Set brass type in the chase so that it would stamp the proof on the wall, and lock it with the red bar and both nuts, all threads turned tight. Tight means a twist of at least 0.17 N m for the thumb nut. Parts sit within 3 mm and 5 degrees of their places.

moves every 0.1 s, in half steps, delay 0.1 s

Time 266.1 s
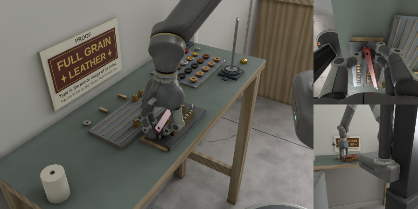C535 R499651430493600502419494558000t500494671i530510674m500513676r470556678e571509430

hold
R503504501
R502506504502502499500
R502506504
hold
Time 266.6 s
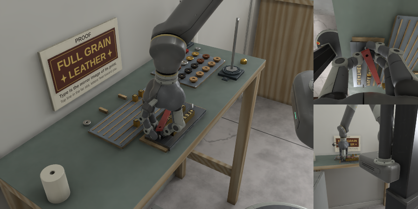C535 R499651430494600503419493558000t500494671i530510674m500512675r470556678e571510430

R503506501499500498500
hold
hold
Rt500476505i500518504m500518503r500476500
Rm500522504r500476501
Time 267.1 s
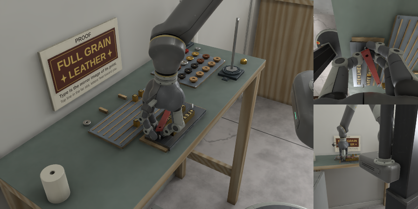C535 R499651430494600503419494558000t500494671i530510674m500512675r470555678e570510430

Rt500476505m500523504r500476500
Rt500479505m500516502
R508510499t500480504r500485498
Rt500480505m500500499r500484497
R511506495t500489504m500499499r500491497
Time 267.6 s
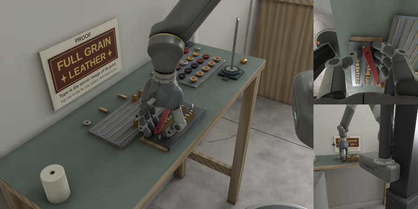C535 R498650431494600503418493557038t500476673i530527678m500537679r470537680e570510430

R510500493t500501501i500497499m500494498
R505482496t500505500m500495499r500499499
R502456499499500498500t500508498i500496499m500495499
R501442502498500496500t500505499m500497500r500498500
R501450502498500496500t500493502i500503501m500496501r500497501
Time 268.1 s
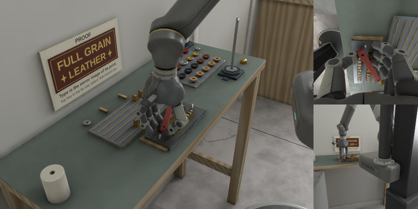C535 R499644430495600502418495558030t500477674i530524677m500531677r470530677e576507430

R500470500500500496500t500490503
R500486500t500491502
Rt500497500
hold
hold
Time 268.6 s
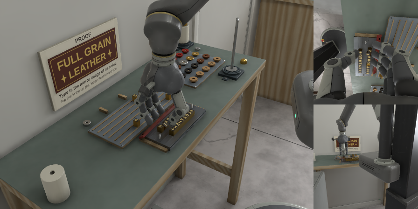C535 R499638430498600502418497558035t500469676i530527678m500527678r470527678e577506430

Rt500498501i500504501m500503501r500504501
Rt500484505i500525505m500516504r500524505
Rt500462506i500562499m500537505r500559500
Rt500448501i500574489m500547501r500574488
Rt500453496i500562480m500543496r500563480
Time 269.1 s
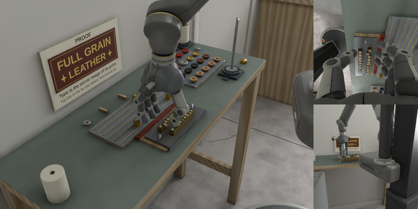C535 R499638430498600502418497558082t500448682i530569683m500552684r470567683e577506430

Rt500471495i500534483m500530495r500536483
Rt500485496i500517489m500516496r500518489
Rt500491497i500510493r500511492
Rt500496498i500508494r500509493
R498502501498498501500t500498499i500506495
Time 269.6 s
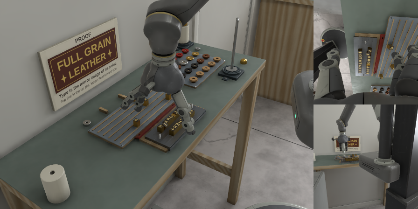C535 R499638430498600502418497558152t500408677i530620661m500590678r470620661e577506430

R496502506498494501500r500503497
R491504515499480498500
R482508525499460498500i500501499
R478510535500446500500
R479506542500436500500
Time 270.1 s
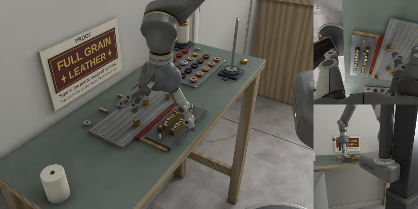C535 R496640434498600501408498539152t500407676i530624657m500591678r470624657e574508434

R485500541501432502500
R491498541501432502500
R500496541500432504500
R507496543498432505500
R515494546499432507500
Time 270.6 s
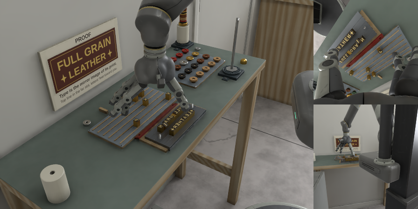C535 R494640446496600499403496475152t500407676i530624657m500591678r470624657e574508443

R522494547497432508500
R524492546494436507500
R527492547494442507500
R521508539496454506500
R515540524497472503500
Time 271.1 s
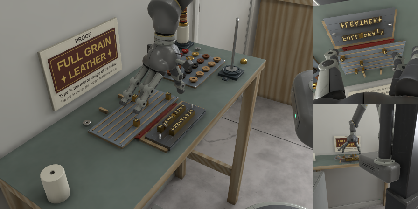C535 R500638458491599491435488425152t500407676i530624657m500591678r470624657e581507452

R507556510498488501500
R502546504
R501528502500500500500
R502514499
R499508498500500500500
